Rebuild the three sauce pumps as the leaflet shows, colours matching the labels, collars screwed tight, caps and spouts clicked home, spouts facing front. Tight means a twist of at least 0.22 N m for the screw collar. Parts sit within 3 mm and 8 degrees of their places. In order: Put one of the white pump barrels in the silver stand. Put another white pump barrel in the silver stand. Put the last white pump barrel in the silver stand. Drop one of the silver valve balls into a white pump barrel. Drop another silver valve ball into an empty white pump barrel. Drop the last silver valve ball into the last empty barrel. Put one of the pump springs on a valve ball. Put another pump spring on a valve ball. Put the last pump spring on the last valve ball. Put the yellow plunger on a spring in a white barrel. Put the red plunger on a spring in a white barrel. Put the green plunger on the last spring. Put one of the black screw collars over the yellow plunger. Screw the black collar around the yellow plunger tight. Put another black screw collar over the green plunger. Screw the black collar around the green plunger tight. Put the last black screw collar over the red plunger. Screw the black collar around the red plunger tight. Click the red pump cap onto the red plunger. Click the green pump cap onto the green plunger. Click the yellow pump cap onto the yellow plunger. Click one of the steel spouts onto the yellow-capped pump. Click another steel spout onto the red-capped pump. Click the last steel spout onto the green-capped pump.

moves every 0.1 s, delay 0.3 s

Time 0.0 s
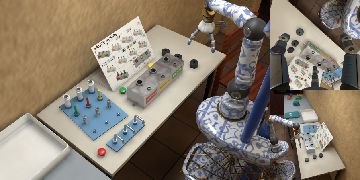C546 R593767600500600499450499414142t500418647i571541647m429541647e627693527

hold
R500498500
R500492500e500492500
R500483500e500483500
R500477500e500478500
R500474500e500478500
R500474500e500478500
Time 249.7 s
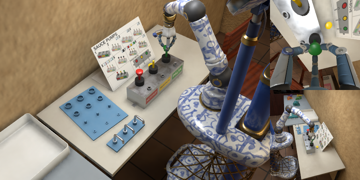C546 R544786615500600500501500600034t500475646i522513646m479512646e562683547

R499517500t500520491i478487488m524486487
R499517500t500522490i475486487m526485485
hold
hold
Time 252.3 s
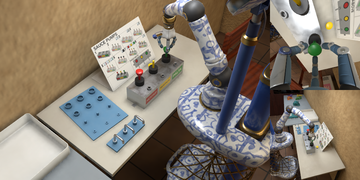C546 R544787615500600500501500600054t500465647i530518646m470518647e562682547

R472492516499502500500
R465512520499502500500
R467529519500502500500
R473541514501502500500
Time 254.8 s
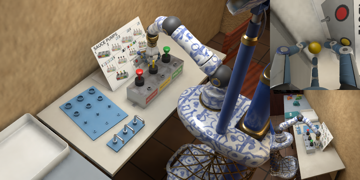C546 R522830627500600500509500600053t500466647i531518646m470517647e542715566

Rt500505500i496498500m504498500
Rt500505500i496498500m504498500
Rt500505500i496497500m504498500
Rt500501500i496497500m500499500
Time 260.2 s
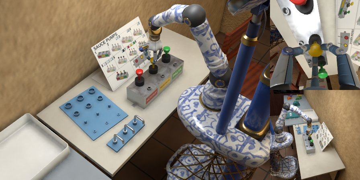C546 R523787590500600500490500600034t500477646i522513645m477513645e561679533

hold
Rt500517492i480488490m522487489
Rt500519491i477487488m524486487
R500499500t500516493i481489491m519489491
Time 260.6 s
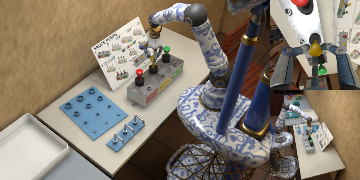C546 R523784589500600500490500600035t500476646i522513646m477514646e562678532

R500504500500499500500t500505498i493496498m507496498
R500509500t500499500i500501500m499500500
R500510500t500499500i501501500m499501500
R500507500t500498500i501501500m498501500
Rt500498500i502501500m498501500
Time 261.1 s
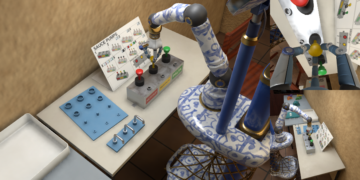C546 R523786589500600500489500599037t500475646i523514646m477514646e561679532

Rt500493500i504502500m496502500
R500498500i505502500m496502500
R500494499i503501500m498501500
R500484497500501500500
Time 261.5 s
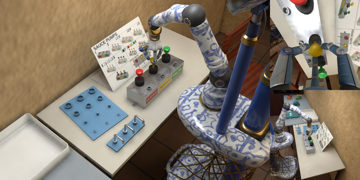C546 R523788589500600500489500599043t500472647i525515646m474516646e560679533

R497475493500503500500
R489475477500507500500
R481482461500509500500
R476491450499510500500
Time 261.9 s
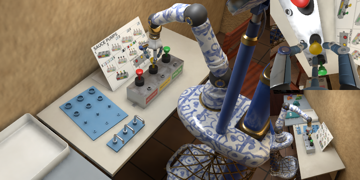C546 R522782588500600500491500600050t500467646i528516646m472517646e563677531

R475498448499511500500
R475503448499511500500
R475506448500510500500e496501480
R475508448500510500500
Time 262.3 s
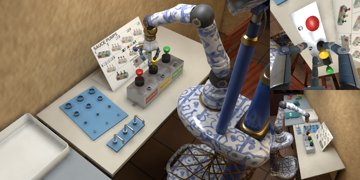C546 R513777569500600500506500600050t500467646i528516646m472517646e567674523

R475510448499511500500
R475511448499511501500
R475512448499511501500
R475513448499511501500
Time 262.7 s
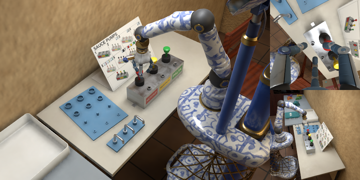C546 R503780548501600501521499598050t500467646i528516646m472517646e565675515

R476514449499511500500
R476515449500510500500
R476516449500510501500
R475517449499511501500
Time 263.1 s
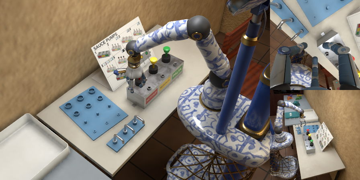C546 R493786526500600500536500593050t500467646i528516646m472517646e559679506

R476517450499511501500e482520471
R476519451500510500500
R477520451500510500500
R477523453499511501500
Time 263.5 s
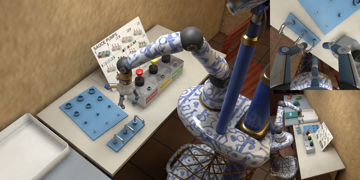C546 R483793505500600500550500587050t500467646i528516646m472517646e551686495

R479525457499510501500
R485524468499507501500
R490520481500504501500
R495511492
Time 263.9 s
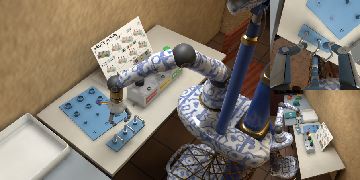C546 R474802485501600500562499578050t500467646i528516646m472517646e544698483

hold
hold
hold
R500500500
